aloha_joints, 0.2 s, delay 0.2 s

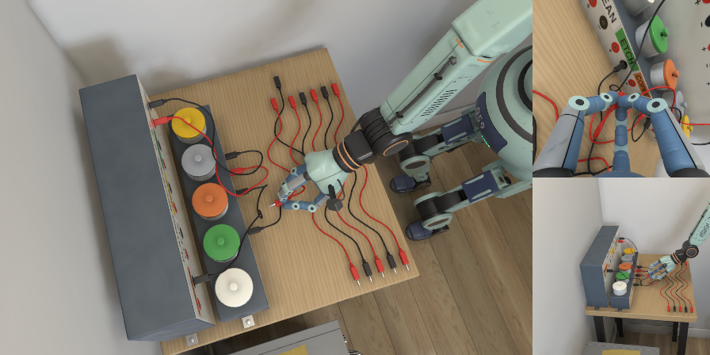R joints -10 26 119 0 -28 59, 587 111 84, 78 15 -60, 46 -80 39, 3, tips 0 -13 145, 2 2 141, -12 7 145. Torso joints 229. Camera 668 385 1026, -6 -33 -94, -97 22 -2
[-0.171, 0.462, 2.078, -0.001, -0.491, 1.022, 0.02, 0.000, -0.013, 0.145, 0.002, 0.002, 0.141, -0.012, 0.007, 0.145, 0.229]

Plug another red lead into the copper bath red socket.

[-0.190, 0.592, 1.944, 0.259, -0.508, 0.876, 0.00, 0.000, -0.004, 0.141, 0.002, 0.002, 0.141, -0.003, -0.004, 0.139, 0.229]
